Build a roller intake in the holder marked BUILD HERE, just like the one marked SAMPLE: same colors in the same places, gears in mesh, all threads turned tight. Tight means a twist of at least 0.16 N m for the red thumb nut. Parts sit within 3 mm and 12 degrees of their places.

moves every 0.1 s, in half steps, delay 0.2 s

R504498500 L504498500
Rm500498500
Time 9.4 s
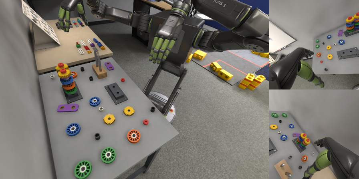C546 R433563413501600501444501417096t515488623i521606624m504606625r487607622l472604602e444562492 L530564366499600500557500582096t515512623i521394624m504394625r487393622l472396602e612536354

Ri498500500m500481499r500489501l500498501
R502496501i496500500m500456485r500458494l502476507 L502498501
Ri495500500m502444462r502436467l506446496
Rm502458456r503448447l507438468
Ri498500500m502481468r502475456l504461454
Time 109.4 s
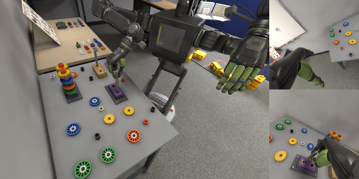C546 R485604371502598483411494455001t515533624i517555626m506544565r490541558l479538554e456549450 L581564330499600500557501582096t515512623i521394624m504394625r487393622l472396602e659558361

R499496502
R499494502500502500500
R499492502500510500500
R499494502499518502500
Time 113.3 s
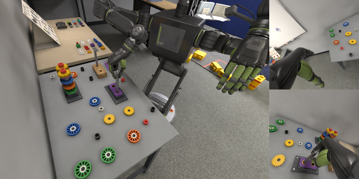C546 R485604371499598483406493468001t515533624i517555625m506544565r490541558l479538554e459548445 L581564331499600500557501582096t515512623i521394624m504394625r487393622l472396602e659558361

hold
hold
hold
hold
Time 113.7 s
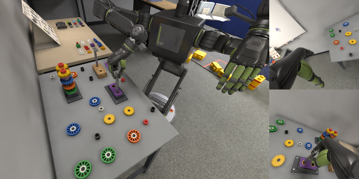C546 R485604370499599483405493469001t515533624i517555626m506544565r490541558l479538554e459548445 L581564330499600500557501582096t515512623i521394624m504394625r487393622l472396602e659558361

R501498503
R501496503
R501494503
R500494504500502500500
R502494508
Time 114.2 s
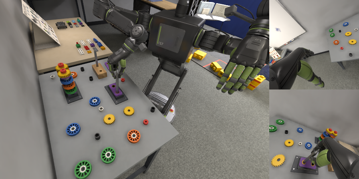C546 R485604371499599483405493469001t515533624i517555626m506544565r490541558l479538554e459548445 L581564331499600500557501582096t515512623i521394624m504394625r487393622l472396602e659558361

hold
hold
hold
hold
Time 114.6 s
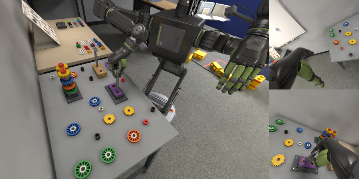C546 R486603371498599483405493470001t515533624i517555626m506544565r490541558l479538554e460548445 L581564331499600500557501582096t515512623i521394624m504394625r487393622l472396602e659558361

R499498502
R499498502498502499500
R499500502
R499506502
R499508502500494500500
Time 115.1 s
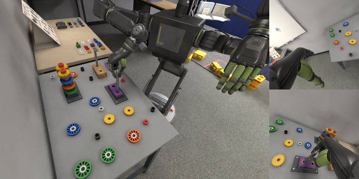C546 R485603371499598483405494471001t515533624i517555626m506544565r490541558l479538554e460548445 L581564331499600500557501582096t515512623i521394624m504394625r487393622l472396602e659558361

R499508502500486500500
R498510503500480500500
R501498503500504500500
hold
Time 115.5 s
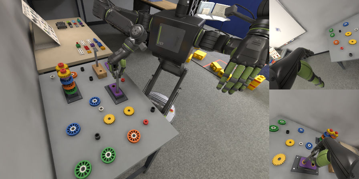C546 R485604371500598482407493465001t516533624i517555625m506544565r490541558l479538554e459549446 L581564331499600500557501582096t515512623i521394624m504394625r487393622l472396602e659558361

hold
hold
hold
hold
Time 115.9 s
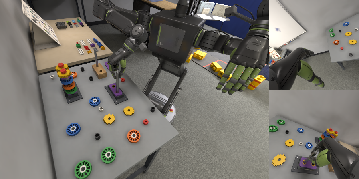C546 R486604371499598482405493468001t516533624i517555626m506544565r490541558l479538554e459549445 L581564330499600500557501582096t515512623i521394624m504394625r487393622l472396602e659558361

R498496503
R498494503
R497492505500502500500
R496494507500504500500
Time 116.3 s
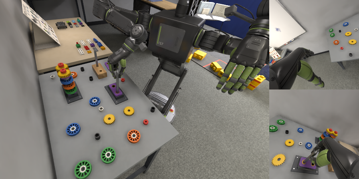C546 R485603371499598482405493468001t516533624i517555626m506544565r490541558l479538554e459549445 L581564331499600500557501582096t515512623i521394624m504394625r487393622l472396602e659558361

R497496505500504500500
hold
hold
R501498503
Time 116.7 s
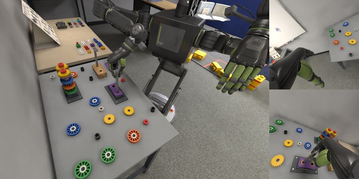C546 R485603372499598483405493470001t516533624i517555626m506544565r490541558l479538554e459548446 L581564331499600500557501582096t515512623i521394624m504394625r487393622l472396602e659558361

hold
R502500504502500501500
R501506503
R499508502500496500500
R499506502498486499500
R501510503500478500500
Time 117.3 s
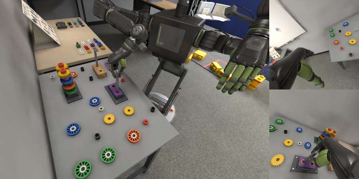C546 R485604372498599484405493470001t516533624i517555626m506544565r490541558l479538554e459548445 L581564331499600500557501582096t515512623i521394624m504394625r487393622l472396602e659558361

R498498503500508500500
hold
hold
hold
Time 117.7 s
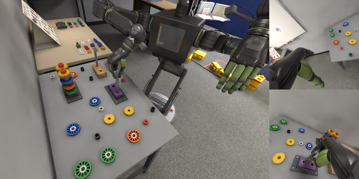C546 R485604372499598483406493466001t516533624i517555626m506544565r490541558l479538554e459549446 L581564331499600500557501582096t515512623i521394624m504394625r487393622l472396602e659558361

hold
hold
R501496503
R499494502500498500500
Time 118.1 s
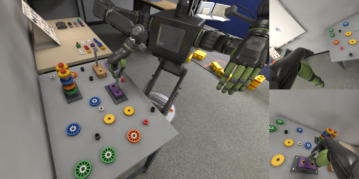C546 R485604371498599483405493469001t516533624i517555626m506544565r490541558l479538554e459549445 L581564331499600500557501582096t515512623i521394624m504394625r487393622l472396602e659558361

R499492502500488500500
R499494502500476500500
R499496502500470500500
R499496502500470500500
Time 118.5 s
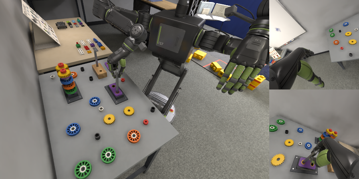C546 R485603371499599483406493466001t516533624i517555626m506544565r490541558l479538554e458548446 L581564330499600500557501582096t515512623i521394624m504394625r487393622l472396602e659558361

R499496502498472499500
R499496502498474499500
R499498502500482500500
hold
